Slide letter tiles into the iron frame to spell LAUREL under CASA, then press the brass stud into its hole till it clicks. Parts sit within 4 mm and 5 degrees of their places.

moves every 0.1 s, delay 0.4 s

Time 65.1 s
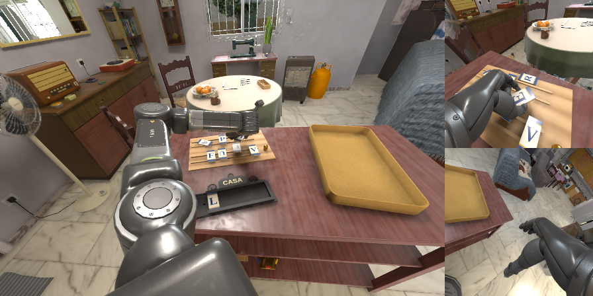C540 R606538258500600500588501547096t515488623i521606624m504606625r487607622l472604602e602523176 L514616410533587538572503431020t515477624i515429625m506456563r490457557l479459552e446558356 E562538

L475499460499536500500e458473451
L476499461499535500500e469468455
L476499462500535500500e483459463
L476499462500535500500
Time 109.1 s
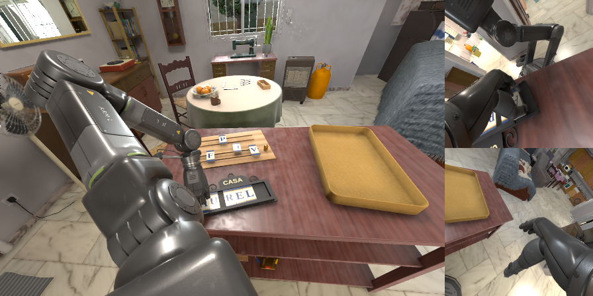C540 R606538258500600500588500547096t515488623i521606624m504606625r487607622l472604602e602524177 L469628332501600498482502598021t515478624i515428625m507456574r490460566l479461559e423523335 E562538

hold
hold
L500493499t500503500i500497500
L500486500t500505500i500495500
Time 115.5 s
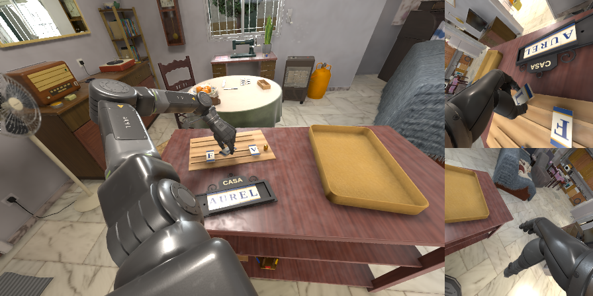C540 R606538258500600500588500547096t515488623i521606624m504606625r487607622l472604602e602524176 L497615384515598509434503575020t515477624i515429625m507455563r489458556l478458551e431539347 E562538

L482500468500537499500
L482499468500537499500
L483499469500537499500e497498497
L483499469500537499500
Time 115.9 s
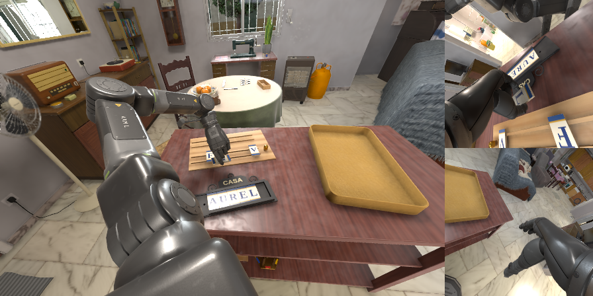C540 R606538258500600500588500547096t515488623i521606624m504606625r487607622l472604602e602524176 L489615371520598501480503598020t515477624i515429625m507455563r489458556l478458551e431537346 E562538

L483499470499536499500
L483499469499536499500
L484499469499536499500
L484499469499537499500
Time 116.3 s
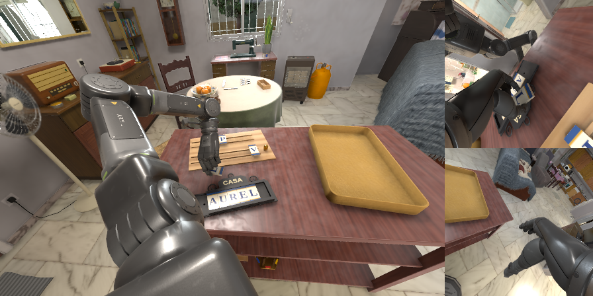C540 R606538258500600500588500547096t515488623i521606624m504606625r487607622l472604602e602524176 L482615358520598491532502595020t515477624i515429625m507455563r489458556l478458551e430535345 E562538

L484500469498537499500
L485503470498534500500
L487509474499529500500t500489498r500499500
L491517481499522500500
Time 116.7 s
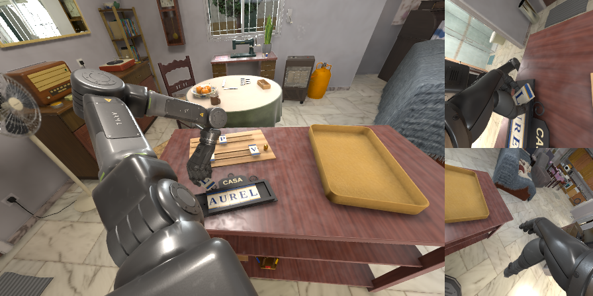C540 R606538258500600500588500547096t515488623i521606624m504606625r487607622l472604602e602524176 L474615346514597481575502566020t515477624i515429625m507455563r489458556l478458551e428532343 E562538

L496520488499513500500
L498517494
L500511498
hold
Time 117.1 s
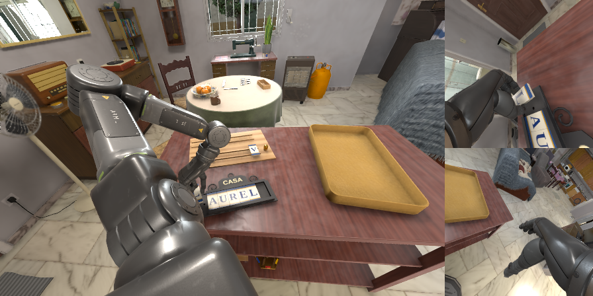C540 R606538258500600500588500547096t515488623i521606624m504606625r487607622l472604602e602524177 L468618335505597475597502526020t515477624i515429625m507455563r490457556l478458551e428530342 E562538

hold
hold
hold
hold
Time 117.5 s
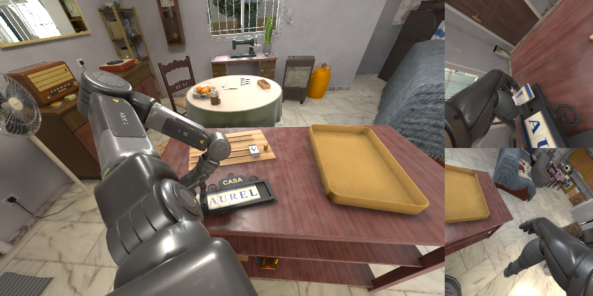C540 R606538258500600499588500547096t515488623i521606624m504606625r487607622l472604602e602524176 L467625332502596473598502518020t515477624i515429625m507455563r490457556l478458551e430533345 E562538

L501499500
hold
L501499500
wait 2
L501504499501501501500
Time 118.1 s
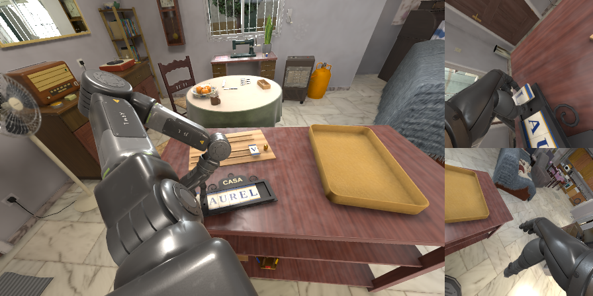C540 R606538258500600500588500547096t515488623i521606624m504606625r487607622l472604602e602524176 L467625332502596474598502518020t515477624i515429625m507455563r490457556l478458551e430534345 E562538

L501509498502502502500
L501509499
L500505499
L500502500501500500500
hold
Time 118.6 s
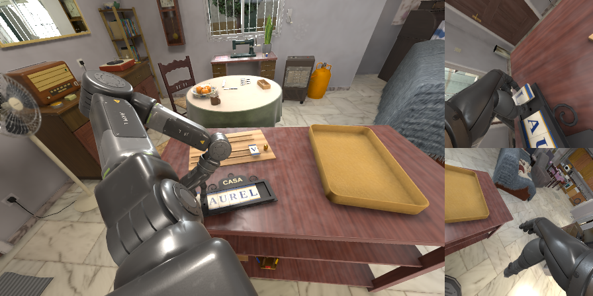C540 R606538258500600500588500547096t515488623i521606624m504606625r487607622l472604602e602524177 L467625333502597474598503518020t515477624i515429625m507455563r490457556l478458551e431534346 E562538

hold
hold
Lt501492498i501509498
L501499498500500500500t500497500i500503500
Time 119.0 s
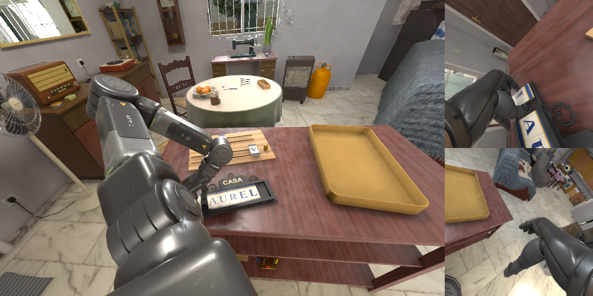C540 R606538258500600500588500547096t515488623i521606624m504606625r487607622l472604602e602524176 L467628333501597476599504517020t514477624i515429625m507455563r490457556l478458551e432537347 E562538

L501495498501500495500t500501500i500499500
L501491497502500490500t500501500i500499500e488479485
L501490497503500487500t500502500i500498500e485474480
L503494498502500486500t500502500i500498500e486478480
L509497500501499490500t500505500i500496500m500501502r500501501l500501501
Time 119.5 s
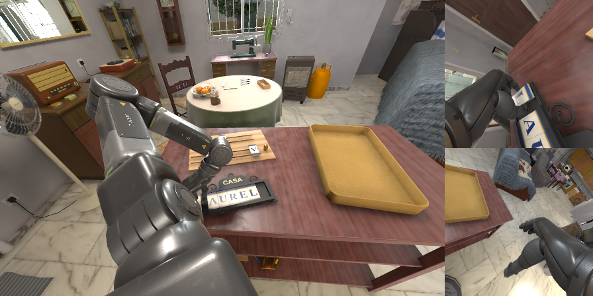C540 R606538258500600500588500547096t515488623i521606624m504606625r487607622l472604602e602524177 L468628333501597476599503516021t514478625i515428626m507455563r490457556l478458551e432537347 E562538

L516499502t501504500i500497500m500501505r500500503
L522500504m500500506r500501504l501502505
L525500505500499500500m500500506r500501503l501501504
L524500504m500500505r500503504l501502504
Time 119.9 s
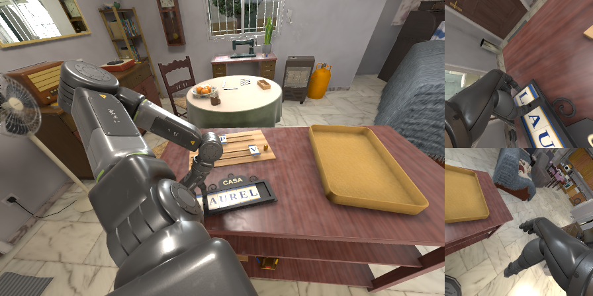C540 R606538258500600500588500547096t515488623i521606624m504606625r487607622l472604602e602524177 L469625332519596479597484516025t514480625i515426626m507455563r490457556l478458551e427528340 E562538

L522500503m500501505r500502504l500500504
L517500502r500502503
L511500501r500500502l501500502
L506500500i501501500r500500502l501500501
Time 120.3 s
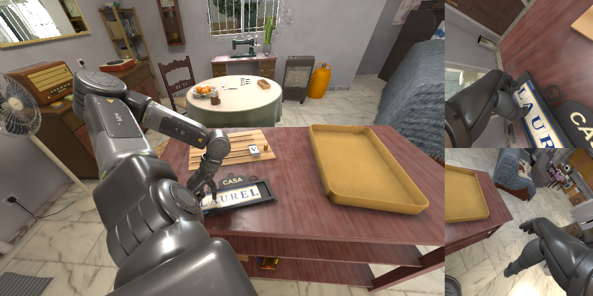C540 R606538258500600500588500547096t515488623i521606624m504606625r487607622l472604602e602523177 L478625334521596479597483518029t515483625i515423626m507456570r490458560l478461555e428533343 E562538

hold
Lr500499501
hold
L500500500
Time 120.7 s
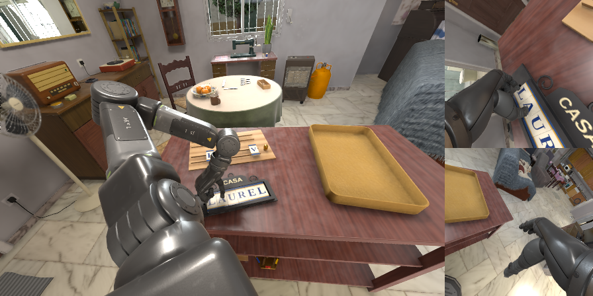C540 R606538258500600500588500547096t515488623i521606624m504606625r487607622l472604602e602524177 L484626335521596479597483518028t515483625i515423625m507456574r490460564l479461559e431540348 E562538

L499500500
L498499499
L498497499i500499500
L498494499
L499487499
L500482499
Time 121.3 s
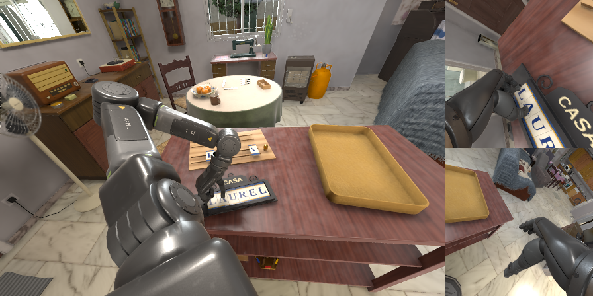C540 R606538258500600500588500547096t515488623i521606624m504606625r487607622l472604602e602524177 L484626335521596479597483518028t515483625i515424625m507456574r490460566l479461559e432540348 E562538

L501483499
L500488499
L500493499
hold
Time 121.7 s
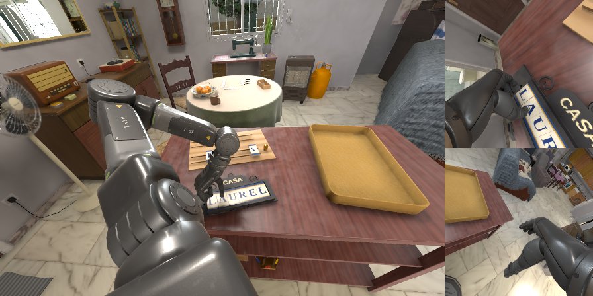C540 R606538258500600500588500547096t515488623i521606624m504606625r487607622l472604602e602524176 L483623335521596479597483518028t515483625i515423625m507456574r490460566l479461559e431538346 E562538

hold
hold
hold
hold
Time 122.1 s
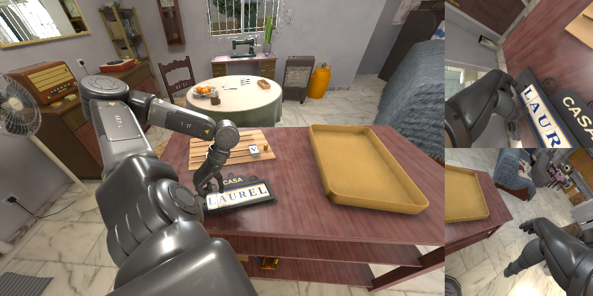C540 R606538258500600500588500547096t515488623i521606624m504606625r487607622l472604602e602524177 L483618335521596479597483518028t515483625i515423625m507456574r490460566l479461559e429536345 E562538

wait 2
L499495498
L498491498
L500491501501498500500
L504494506501494501500
L514497516501485502500
L523498525501477503500
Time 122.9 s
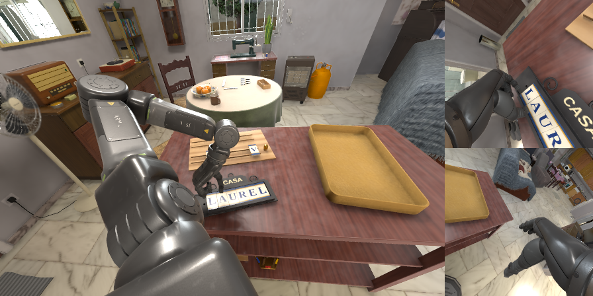C540 R606538258500600500588500547096t515488623i521606624m504606625r487607622l472604602e602524176 L483617335521596479597483518028t515483625i515423625m507456574r490460566l479461559e429535345 E562538

L530499533501471503500
L534499537501467503500
L536499538500465504500
L536499538500465504500
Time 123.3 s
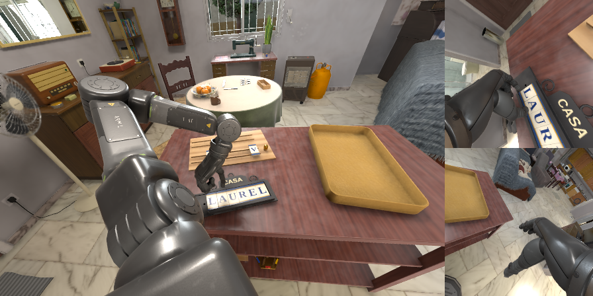C540 R606538258500600500588500547096t515488623i521606624m504606625r487607622l472604602e602524177 L486615339522596484594484531028t515483625i515423625m507456574r490460566l479461559e430536346 E562538

L535499538500466504500
L535499538500466504500
L536499539500465503500e533532509
L536499539499466503500e536524508
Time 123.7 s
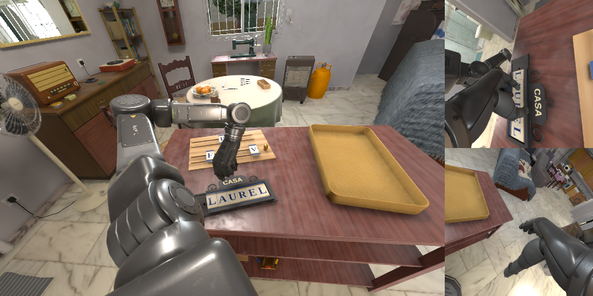C540 R606538258500600500588500547096t515488623i521606624m504606625r487607622l472604602e602524176 L500615355522597494570489571028t515483625i515423625m507456574r490460566l479461559e437550352 E562538

L536498540499465503500e538520507
L536499539499465503500
L535498539499466502500
L535498540498466502500
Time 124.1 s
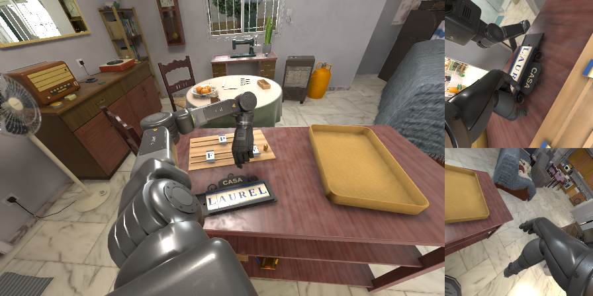C540 R606538258500600500588500547096t515488623i521606624m504606625r487607622l472604602e602524176 L515616371517599502529493596028t515483625i515423625m507456574r490460566l479461559e449567357 E562538

L533498539498467501500
L530498535499470501500
L523498527500477501500
L515498518500485500500
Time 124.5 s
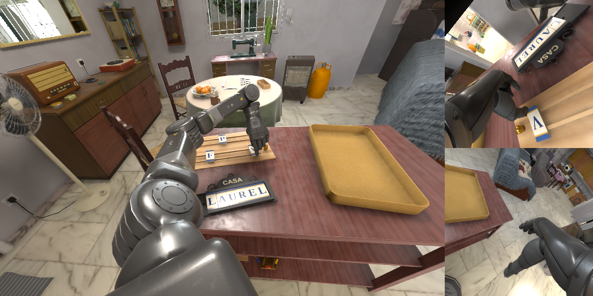C540 R606538258500600500588500547096t515488623i521606624m504606625r487607622l472604602e602524176 L529615387511599504480498598028t515483625i515423625m507456574r490460566l479461559e466574359 E562538

L506498509501493500500
hold
hold
hold
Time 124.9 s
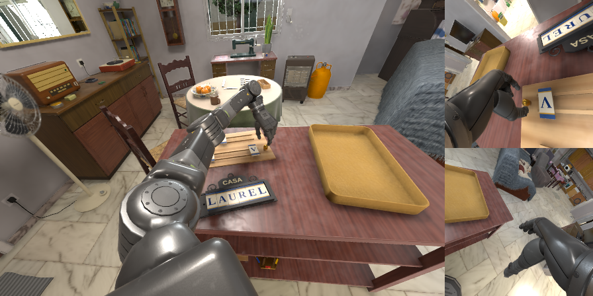C540 R606538258500600499588501547096t515488623i521606624m504606625r487607622l472604602e601524176 L540616400507600503446501584028t515483625i515423625m507456574r490460566l479461559e482572359 E562538

hold
hold
L499498499
L499497499
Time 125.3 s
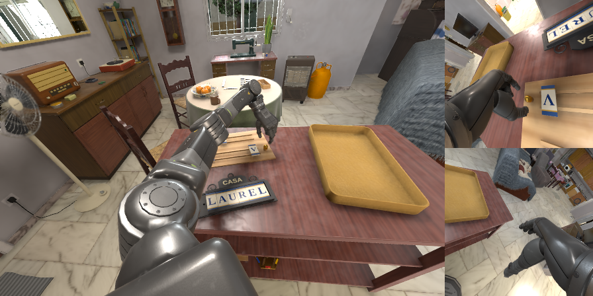C540 R606538257500600500588500547096t515488623i521606624m504606625r487607622l472604602e602523176 L541616402507600504442501582028t515483625i515423625m507456574r490460566l479461559e485571359 E562538

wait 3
L503505497501499500500t501495500i500505500
L506512496
L505520496t500495500i500505500
L502522498t500495499i500504499
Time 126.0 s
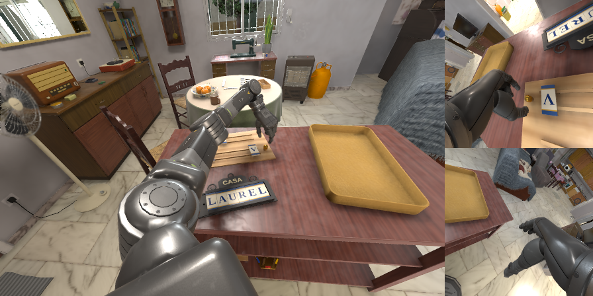C540 R606538258500600500588501547096t515488623i521606624m504606625r487607622l472604602e602524176 L541615402507600505442500582028t515483625i515423625m507456574r490460566l479461559e485571359 E562538

L500516499t500499500i500501500
L500508499
hold
hold
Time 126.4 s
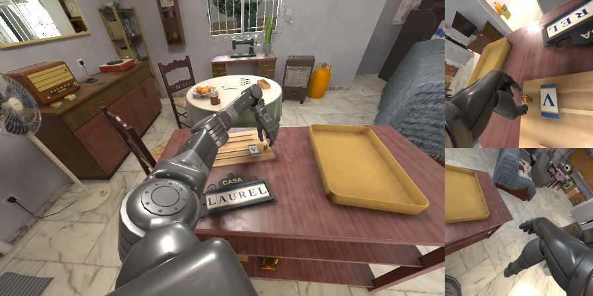C540 R606538258500600500588501547096t515488623i521606624m504606625r487607622l472604602e601524176 L543621401507600505442500581021t515478625i515429625m507456574r490460566l479461559e485573358 E562538

hold
L499499498t500495500i500505500
L498499498
Lt500495500i500505500
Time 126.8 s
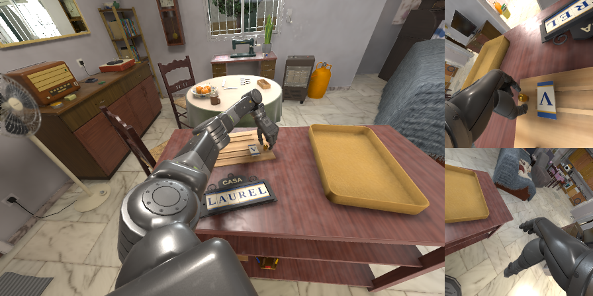C540 R606538258500600500588501547096t515488623i521606624m504606625r487607622l472604602e601524176 L543625401507600505442500581020t515478625i515429625m507456574r490460566l479461559e487575358 E562538

Lt500495500i500505500
Lt500495500i500505500
Lt500495500i500505500
Lt500495500
L500498498t501485495i502516495m500500499r500500499l500500499
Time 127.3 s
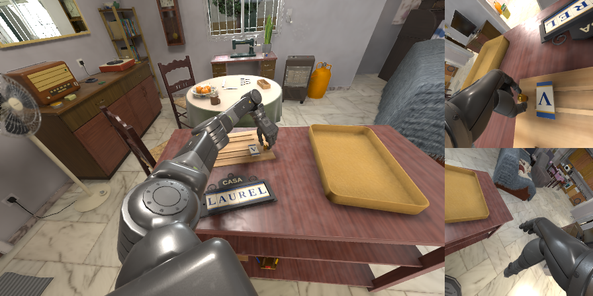C540 R606538258500600500588501547096t515488623i521606624m504606625r487607622l472604602e602524176 L543625401507600505442500581012t515472625i515434626m507456574r490460566l479461559e486575358 E562538

L500493498t503470486i506530485m500500497r500500497l500500497
L499487498t505459477i509541475
L495480494i509539476m500500497r500500497l501500497
L489479488500502499500t506459478i509539477m500500497r500500497
L478485479500504499500m500500497l501499498
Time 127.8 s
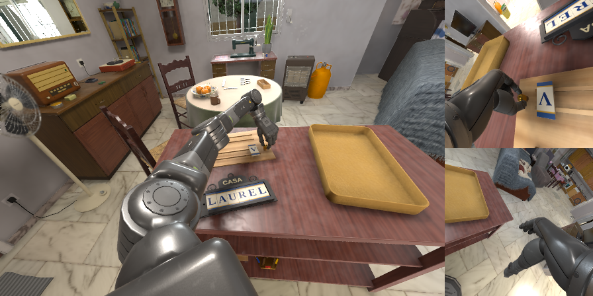C540 R606538258500600500588501547096t515488623i521606624m504606625r487607622l472604602e601524176 L543625401507600505442500581006t515468625i515438626m507456574r490460566l479461559e486575358 E562538

L470492470500505500500i509540476m500500497r500500497l500499498
L464497464499506500500
L462498461499507500500m500500497r500499497l500500498
L461499459499507500500
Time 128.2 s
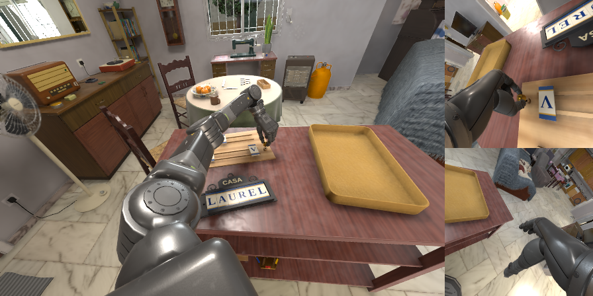C540 R606538258500600499588501547096t515488623i521606624m504606625r487607622l472604602e601523176 L541619399507600505442500582004t515466624i515439625m507456570r490460562l479461555e480575359 E562538

L461498459500507500500m500500497l500499498
L462498460499507500500
L462498460499507500500m500499498r500499499
L462499461499507500500
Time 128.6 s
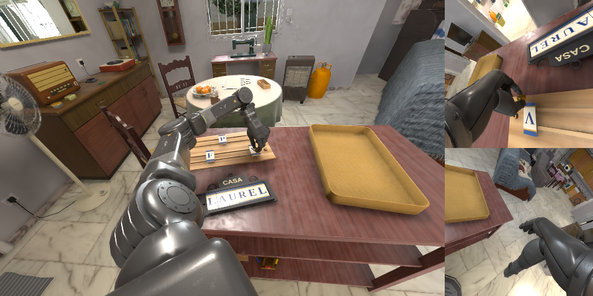C540 R606538258500600500588501547096t515488623i521606624m504606625r487607622l472604602e602524176 L527618386508600505449500586004t515466624i516439625m507456567r490460559l479460553e457572357 E562538

L461499461499507499500
L461499461499507499500t507460478r499499499l500499500
L461499461500507500500
L461499461500507500500
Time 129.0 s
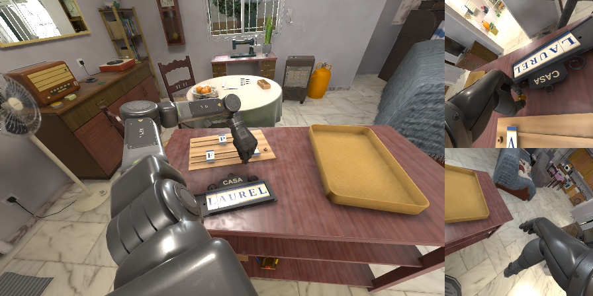C540 R606538258500600500588501547096t515488623i521606624m504606625r487607622l472604602e602524176 L512617370508600504459499591004t515466624i516439625m507456564r490459557l478459551e438552353 E562538

L461499461499507500500
L463499462499507500500e485476475
L464499463500507500500e486479475
L470503469500506500500
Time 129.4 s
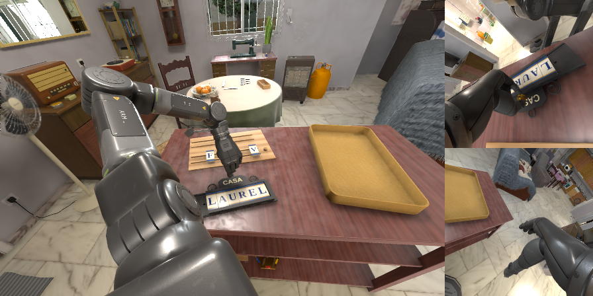C540 R606538258500600500588501547096t515488623i521606624m504606625r487607622l472604602e602524176 L496617354508600503468500595004t515466624i515439625m507455563r490458556l478458551e431530344 E562538

L479507477500504501500
L488510487499502501500
L495509495
L500506499
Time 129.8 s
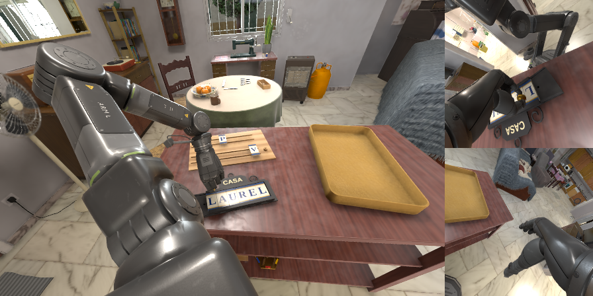C540 R606538258500600500588501547096t515488623i521606624m504606625r487607622l472604602e602524176 L480618339509600502477500597004t515466624i515439625m507455563r490457556l478458551e425519334 E562538

hold
hold
hold
hold
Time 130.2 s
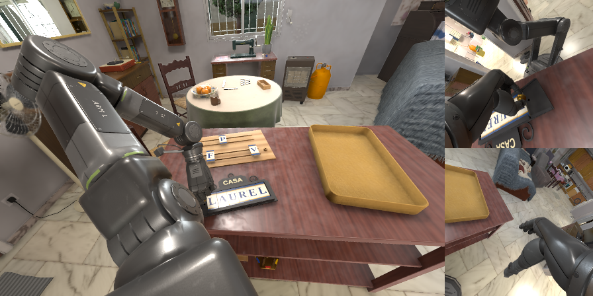C540 R606538258500600500588500547096t515488623i521606624m504606625r487607622l472604602e602524177 L474621333509600501481501598004t515466624i515439625m507455563r490457556l478458551e424517332 E562538

hold
L501499500
L502499500
hold
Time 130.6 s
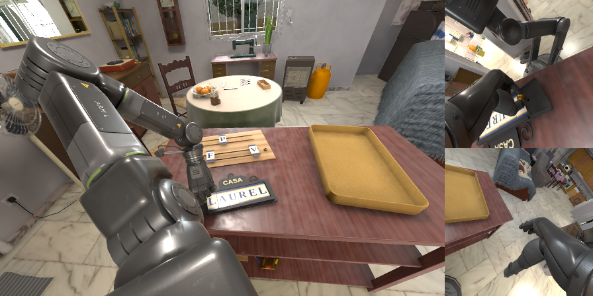C540 R606538258500600500588500547096t515488623i521606624m504606625r487607622l472604602e602524177 L474622333509600501481501598004t515466624i515439625m507455563r490457556l478458551e425517332 E562538

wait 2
L500500500
L499503500501501500500
L498505499
L498505498
L499504499
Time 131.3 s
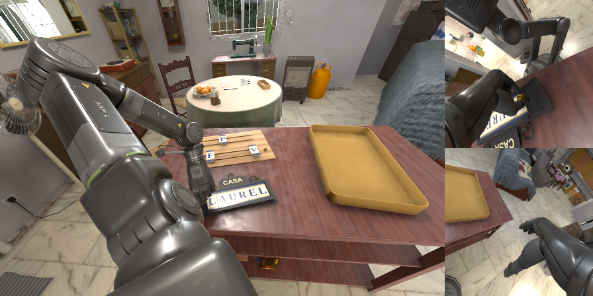C540 R606538258500600500588500547096t515488623i521606624m504606625r487607622l472604602e602524176 L474622333509600501481501598004t515466624i515439625m507455563r490457556l478458551e425518332 E562538

L500504500
L501504500
L501504499
L500504499
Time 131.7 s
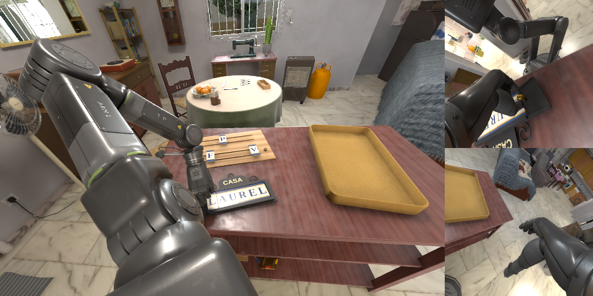C540 R606538258500600500588500547096t515488623i521606624m504606625r487607622l472604602e602524176 L474624333509600502482500598004t515466624i515439625m507455563r490457556l478458551e425518333 E562538

L500505499
L500504499
hold
L500499499
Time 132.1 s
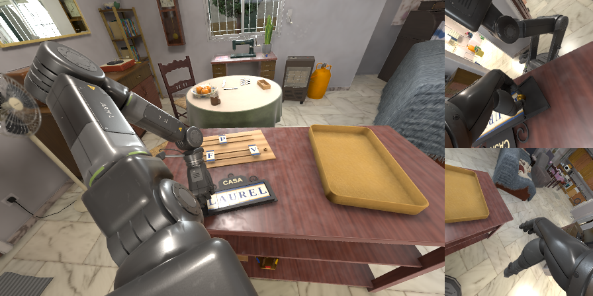C540 R606538258500600500588500547096t515488623i521606624m504606625r487607622l472604602e602524176 L474626333509600502482500598004t515466624i515439625m507455563r490457556l478458551e425519334 E562538

Lt508460478
hold
hold
hold
